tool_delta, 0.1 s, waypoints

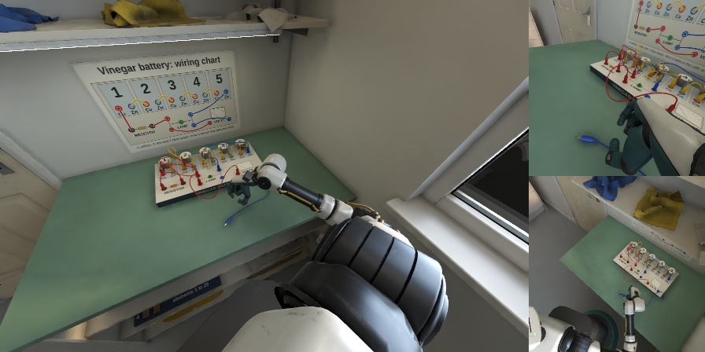R -105 565 410, -27 89 -37, -76 4 64, 13, tips 17 27 106, 18 67 107, 6 44 74, -10 41 66, -22 39 60. Base. Head -45 45. Camera 1483, 1 72 70, 100 -1 0

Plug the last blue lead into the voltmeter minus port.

R512501525500504493499t500500500i500499500m500500500r500500500l501500500 B500500500 E498500
